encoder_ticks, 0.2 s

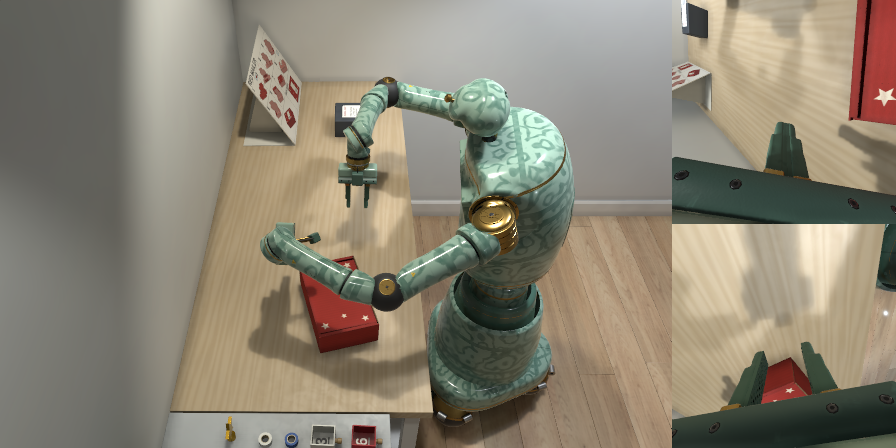R joints 106 21 -84 104 125 -96 18, 473 12 145, -2 27 -96, -100 -7 0, 40. L joints 86 38 -60 66 138 -96 55, 648 182 134, 5 -71 -70, -4 70 -71, 0. Torso joints 208. Base. Camera 355 1336 1389, 10 -70 -71, -99 -12 -2
3250,2286,1092,3226,3468,953,2254,40,3032,2477,1366,2798,3621,960,2671,0,208,0,0,2048

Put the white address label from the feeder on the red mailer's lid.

3250,2286,1093,3229,3467,953,2255,40,3031,2479,1366,2803,3619,962,2672,0,208,-6,-56,1974
